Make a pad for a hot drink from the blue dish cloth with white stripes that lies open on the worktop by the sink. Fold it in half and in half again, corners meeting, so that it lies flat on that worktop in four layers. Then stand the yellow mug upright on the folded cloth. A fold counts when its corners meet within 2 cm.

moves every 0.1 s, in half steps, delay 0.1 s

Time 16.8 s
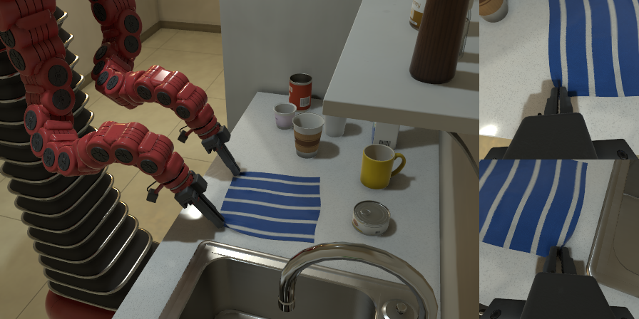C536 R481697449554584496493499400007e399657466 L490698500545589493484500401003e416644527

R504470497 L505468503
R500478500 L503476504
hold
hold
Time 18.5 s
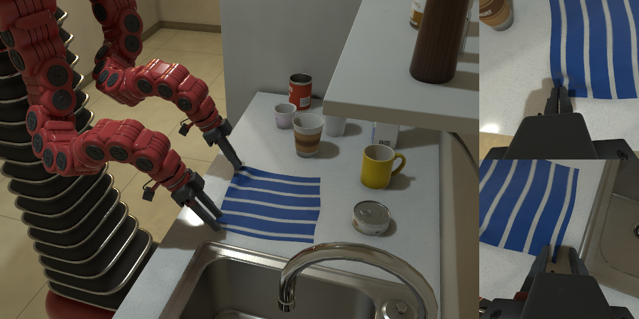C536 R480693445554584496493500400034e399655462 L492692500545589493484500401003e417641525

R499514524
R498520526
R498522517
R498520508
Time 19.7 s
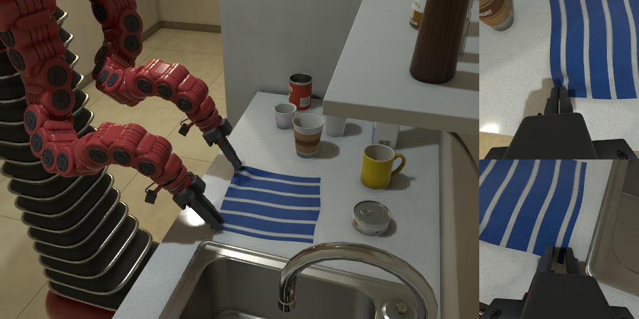C536 R480697449555583496493500400016e398657466 L492692500545589493484500401003e417641525

R498504508501500503497
R498504508501500503492
R498504508499500502497
R498504508499500502495
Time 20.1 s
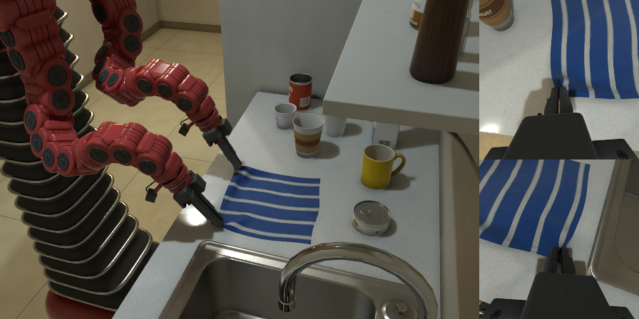C536 R480697450555584496493500400006e398658466 L492692500545589493484500401003e417641525

R500504509
R500504509
hold
R499504506
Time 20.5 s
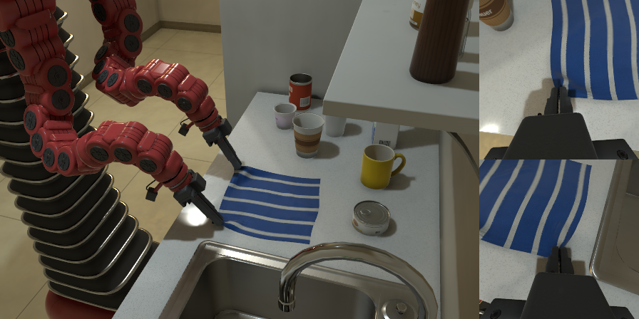C536 R480697451554584496493500400002e398658467 L492692500545589493484500401003e417641525

hold
R500500504
R502492501
R506482496
R510472494
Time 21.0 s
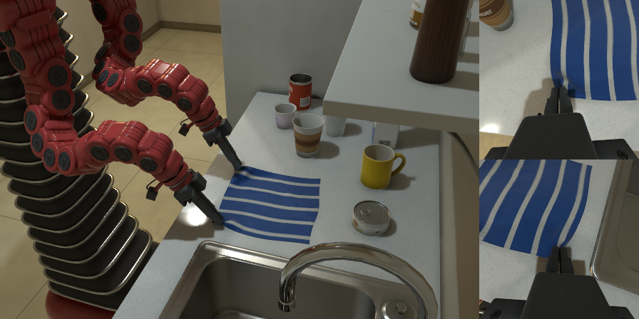C536 R480697451554584496493500400002e399658467 L492692500545589493484500401003e417642525

R508470493
R504476497
R503486499
hold
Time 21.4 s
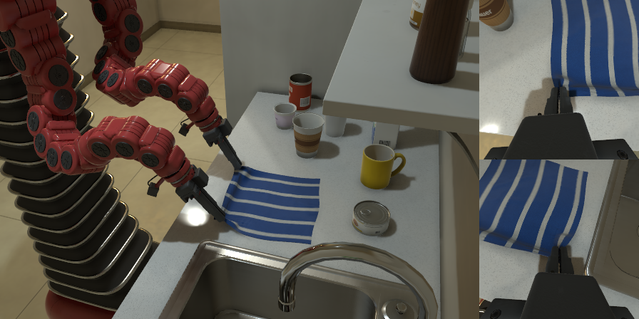C536 R482693450554584496493500400002e401655465 L492692500545589493484500401003e417641525

hold
hold
R511474501499500497500 L509476500
R521450497500500496500 L521452497499502497500
R537418493500498496500 L538422496498504495500
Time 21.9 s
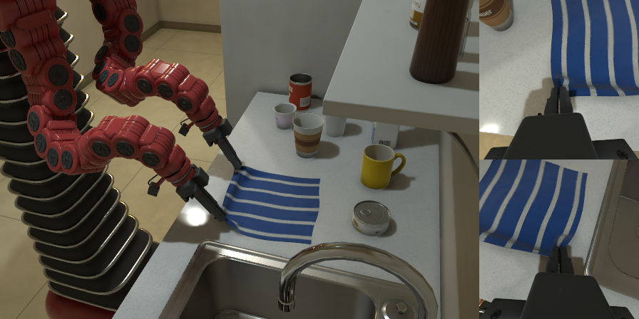C536 R482692450554584496493500400002e402655465 L492692500545589493484500401003e417641525

R544400492500496496500e546438456 L545404495498506495500
R543386494498496495500e538418441 L543390494498506495500
R536378495499498493500e523406434 L536382495499508493500
R519376498499498493500e511400436 L521378497e519424474
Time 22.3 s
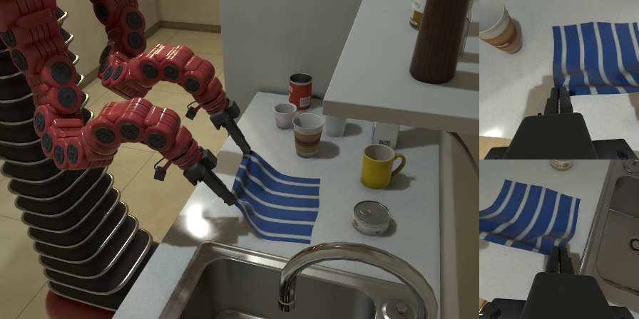C536 R489676448557582497495500400002e409645458 L499676498547588490481499402003e423633522

R506374501501496494500e503394439 L509374500499506493500e511418477
R496374503500496496500e498390445 L499374502499506493500
R498380504500496496500e500392455 L501380503499506493500
R522418500e517424479 L522420500e511458486
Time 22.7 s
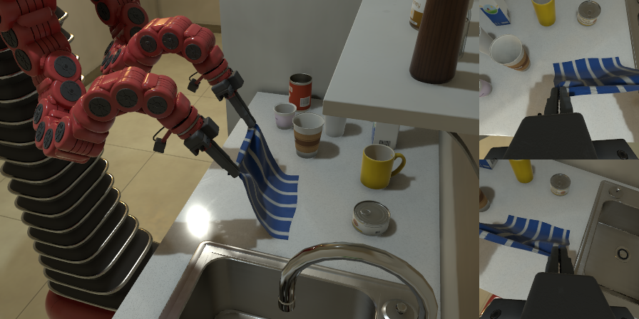C536 R492655447560580497496500400002e410627447 L502655497551585488477500403003e426620517

R552464494e543466503 L552464494e562478506
R574520489 L573524491
R585558486 L584560487501500503500
R583582485497504501500 L582582487498498504500
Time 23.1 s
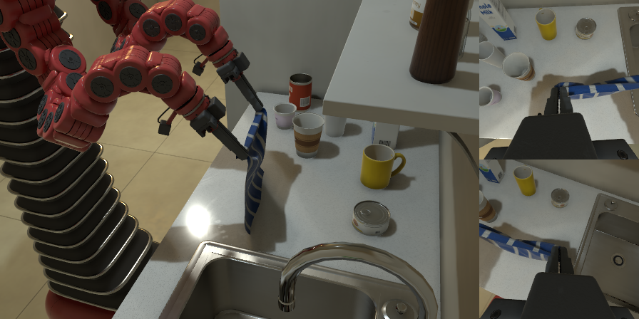C536 R499646446561580499498501400002e416618446 L509646496552585488476501403003e434614517

R579588483496504503500 L580588486498498504500
R577590484496506503500 L576592486497496505500
R572594484497504505500 L573594487497496505500
R549602491497504505500 L550600493497494505500
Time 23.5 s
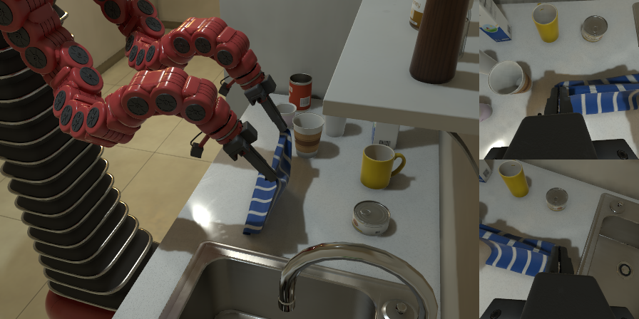C536 R514660443559580499497501400002e428625453 L523661493550586490478502402003e449621522

R519604498497504505500 L520604501497494505500
R468596507496504505500 L468592507497496505500
R429576514496504503500 L429576514498496504500
R416554517 L416554517
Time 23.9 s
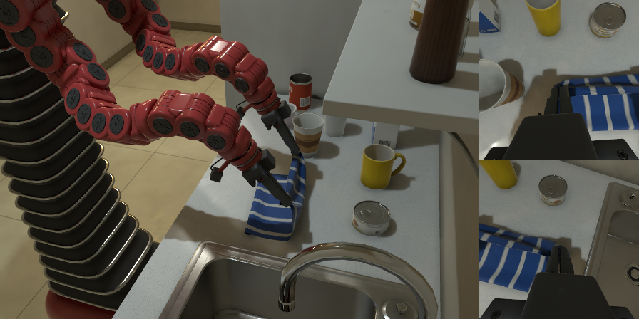C536 R519678442557582497494501400002e433633459 L529678492547588491481500402003e456628527

R427538513501500503500 L428536516501496503500
R455524509 L457520510
hold
hold
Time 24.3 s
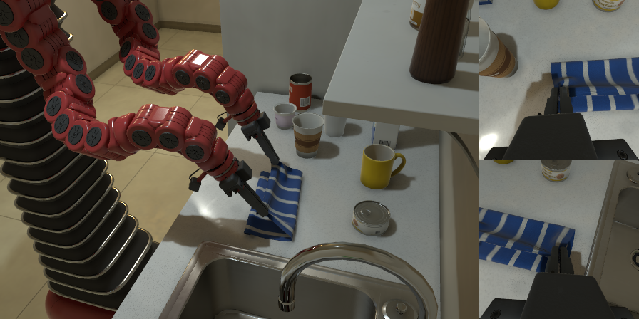C536 R507685445556583496493500400002e421640457 L516686495546588492483500401003e443636526

L499498502
hold
R496496503
hold
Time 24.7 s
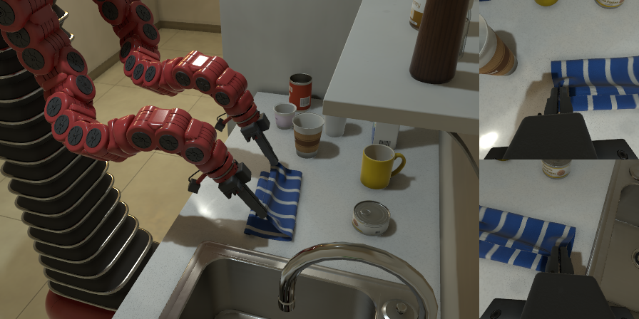C536 R507686445556583496493500400002e421640457 L516687495546589492483500401003e443636525

hold
L497498501
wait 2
R488474503499500497500e491486491 L488474505501502498500
R479448506 L479448506499504497500
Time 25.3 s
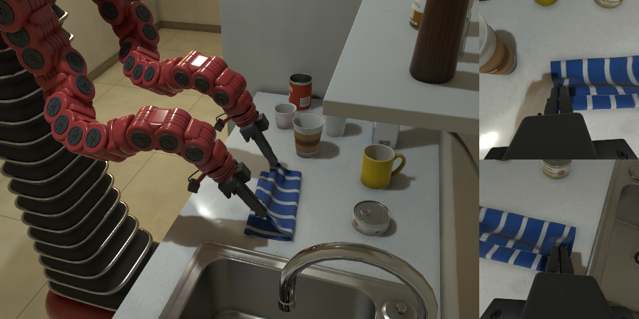C536 R506686445556583496493500400002e420640457 L516687495546589492483500401003e442636525

R467416508500498496500 L467414508500506496500
R458396509500496496500 L460394509499506493500
R455386511e481468475 L455384509501506494500e453442473
R455382509502496496500e474440463 L458380509501504494500e456436472
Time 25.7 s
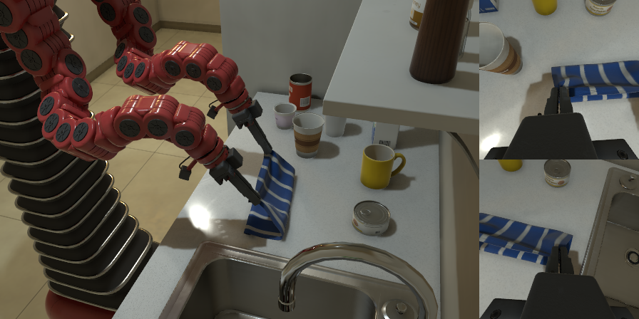C536 R502674446558582496494499400002e415634453 L511675496548587490480499402003e436631522

R461376508502496496500 L462378510500504496500e465426472
R462376506502496496500e479412456 L463380508500504496500e469418472
R463376508e489444472 L464378509500504496500e472416475
R467376508500498496500 L466378510
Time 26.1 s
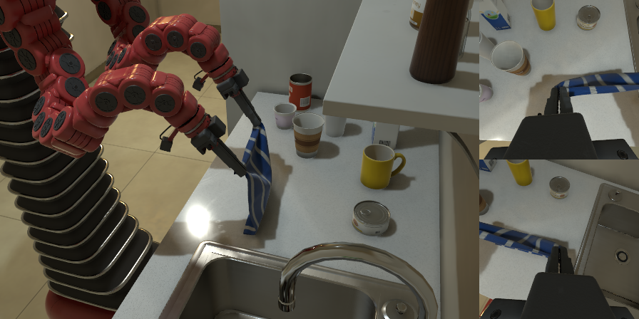C536 R495654447560580497496499400002e411623447 L505654497551585487477499403003e429619518

R472380507 L473380509500504496500
R487392505501498498500e492402476 L486394506
R513438500 L515442501
R543484494 L545490495
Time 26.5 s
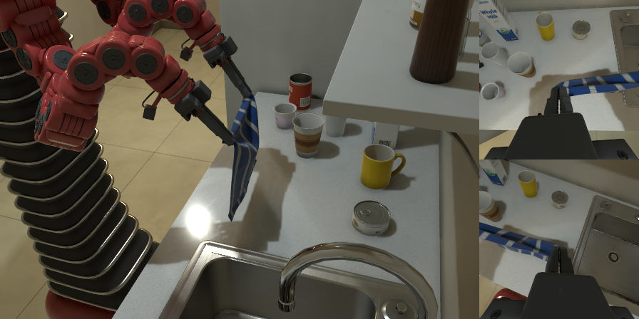C536 R490635448561579498497500400002e411611442 L500634498552584486474500403003e426606514

R562526492 L562534492
R571550490 L569554491
R575566488 L572568488
R578576487497502501500 L578574487498498499500
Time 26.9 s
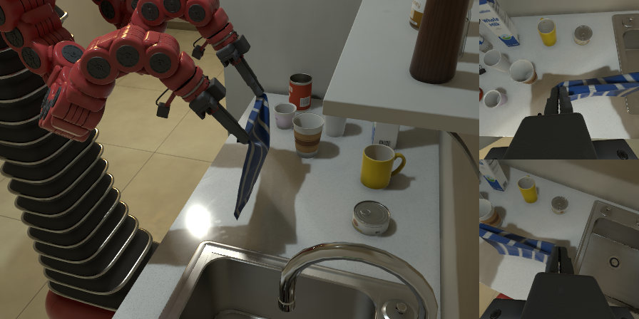C536 R499636446561579500498501400002e417610445 L509636496552585487474501403003e435607515

R581584484 L581582484499498502500
R583588485 L583588485498498504500
R581590484496504503500 L584592487498498504500
R581590484 L581594488498496504500
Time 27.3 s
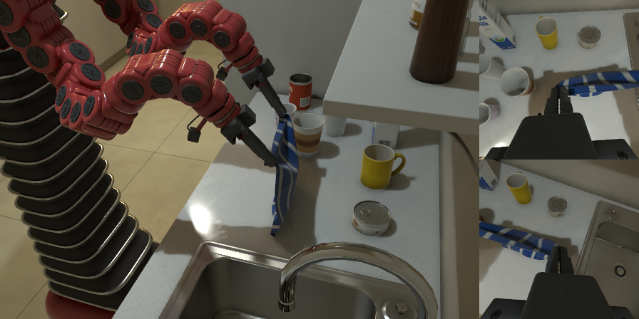C536 R514650443561580500498502400002e429618452 L523650493551585489476502403003e449615521

R579592485496506505500 L579592488498496504500
R571596488496504505500 L570596489497496505500
R535602497496504507500 L537598498496496507500
R493598505497504505500 L496598505496494507500
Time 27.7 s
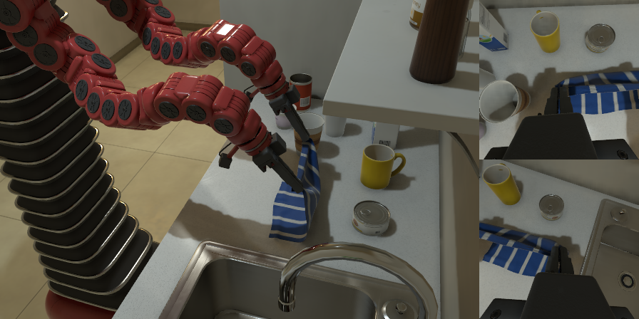C536 R528666440559581498496501400002e443623461 L538667490549587491479502402003e466618527

R445586513498504504500 L445586513
R414564516499502502500 L414566516499496502500
R407548517 L409544518
R423534516501500503500 L426530515502496501500
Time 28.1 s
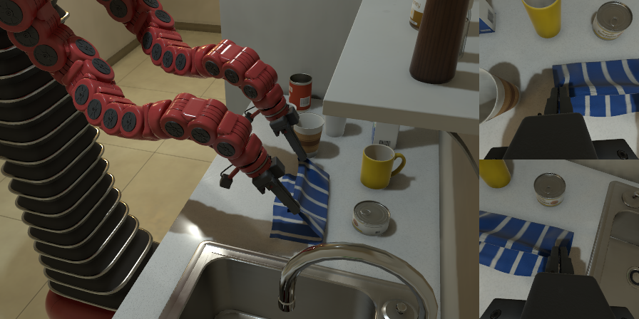C536 R523681441557582496493499400002e438633462 L533682492546588491481499402003e461628528

R455520511 L459518511
L483510507
hold
hold
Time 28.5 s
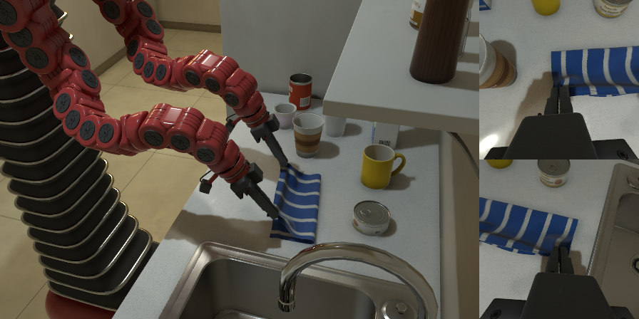C536 R513686443556583496493499400002e428638460 L523687493546588492483500401003e451634526

L496496503
hold
hold
R496498503
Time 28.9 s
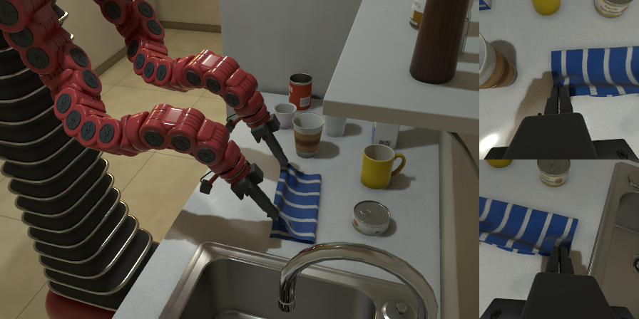C536 R513686443556583496493500400002e428638459 L523687494546588492483500401003e450634526

R495498502
hold
hold
hold
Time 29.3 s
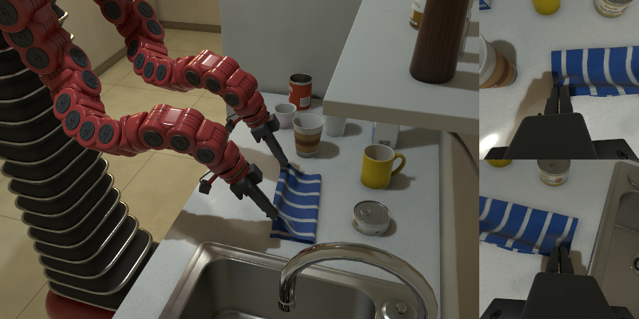C536 R513686443556583496493500400002e427638459 L523687494546588492483500401003e450634526

hold
R514478498 L514478498500502500500
R529456494501498498500 L529454494499504497500
R549428491 L552428490500504496500
R564414487500498496500 L565418485498506495500
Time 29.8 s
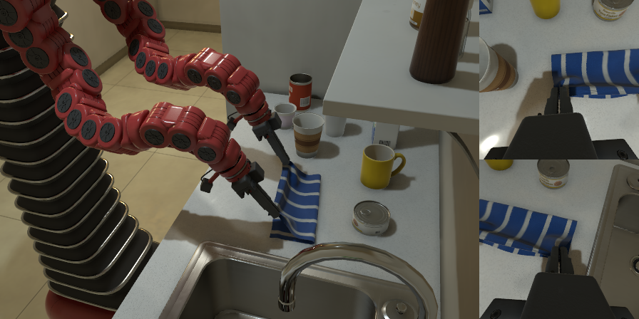C536 R515684443556583497494500400002e429636459 L525683493546588492482500402003e453632526

R582420482 L585422481498506495500
R593442478 L594444481
R587472487 L587472487
R569494491 L569496491e582440509
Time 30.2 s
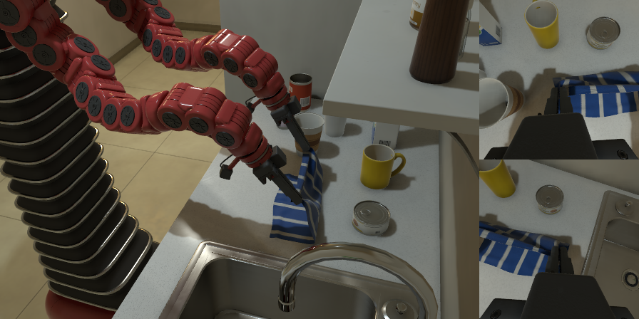C536 R528671439557582498495501400002e445625462 L539671489549587491479501402003e468620528

R554508495e563468513 L554508493e563454498
R544512492e552474503 L546512493e553448488
R512530497 L512528497499498502500e521488488
R471552504499502502500 L471552506498496504500e484550497
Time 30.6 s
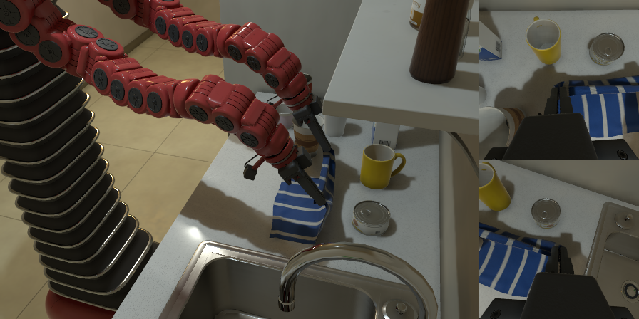C536 R540672437557582498495501400002e457617465 L550672487548587490479501402003e480610528

R430564511 L431566513500496504500e443596503
R409558518499502502500 L405562521e417608502
R406544519 L406546519502496501500e413588496
R421534517501500503500 L418536518
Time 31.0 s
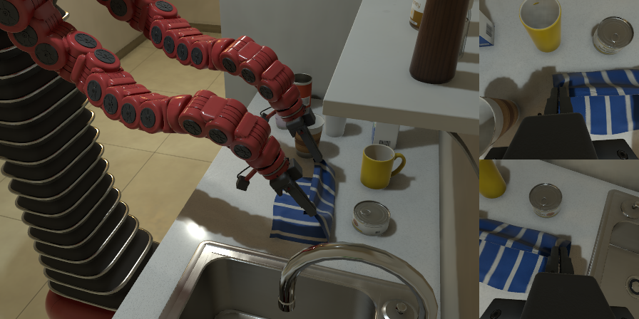C536 R532681439556583496494500400002e448629464 L543681489547588491481500402003e472622528

R445524513 L446524511502498501500
L473514509
hold
L498500504
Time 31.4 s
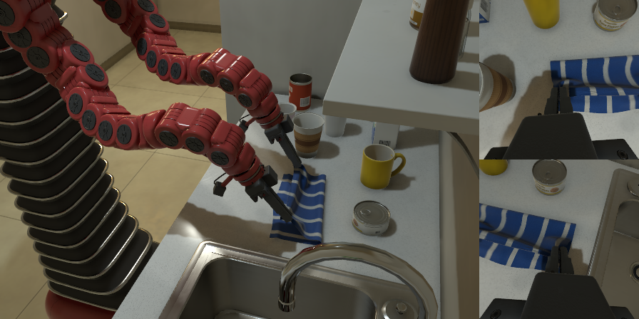C536 R521686441555583496494500400002e437638462 L531686491546588492482500402003e461632527

hold
hold
R487504505 L488504503499498502500
R473516509 L476518508
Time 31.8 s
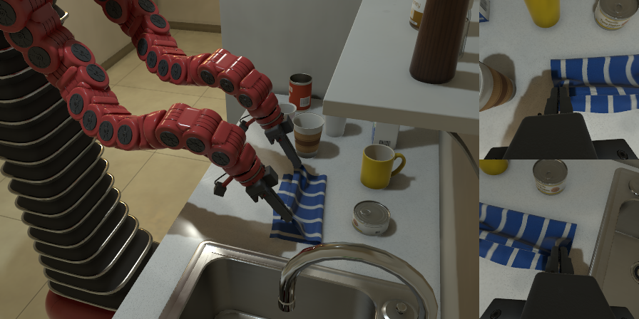C536 R521687441555584497494500400002e437638462 L532687491546588492482500402003e460632527

R465526512500502500500 L465528512501498503500
R464530509 L463532511501498503500
R469530509 L469530509
R474530507500500500510 L475532506502498501510
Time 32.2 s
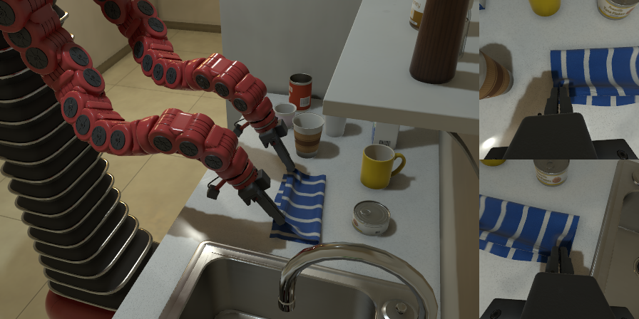C536 R516691442555584496493500400002e432642462 L527691493545589492483500401003e456636527

R482524500500500500509 L484526510500498500509
R486518493500500500516 L490518515500498500516
R490510484 L498508523
R491504478500500500511 L502502528500500500512
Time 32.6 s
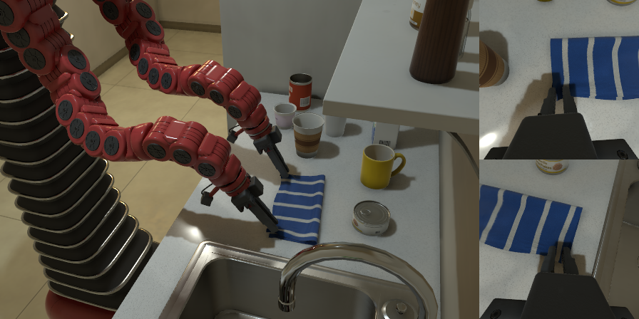C536 R513695442555583496493500400012e428645462 L524696494545589493485500401012e453640528

R493498472 L507496532
R494490471 L508490535500500500503
R500482478499504502500 L505476531
R507476490499510502500 L501456525500500500504
